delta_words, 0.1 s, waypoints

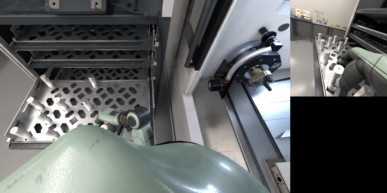R -199 653 226, -31 93 -18, -77 -13 63, 30, tips 20 32 148, 31 81 150, 8 81 150, -13 52 68. Base. Head 45 57. Camera 811, 0 84 54, 100 0 0

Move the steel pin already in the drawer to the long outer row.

R right 1 away 2 tipaway 2 tipright 1 close 15t502522493i498488497m500490496r500500500 B500500500 E499500
